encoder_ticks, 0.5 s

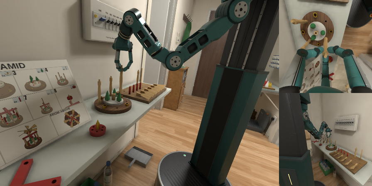R joints 15 40 96 -37 -109 -141, 534 -191 994, -1 -1 -100, -25 97 -1, 11, tips 0 -14 151, 12 7 151, -10 6 150. Torso joints 667. Base. Camera 736 501 1112, -40 -86 -32, -92 39 9
2223,2503,3135,1632,811,449,11,0,-14,151,12,7,151,-10,6,150,667,0,0,2048

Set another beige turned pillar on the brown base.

2181,2469,3030,1624,883,592,12,0,7,138,-14,-9,130,15,-8,131,667,0,0,2048
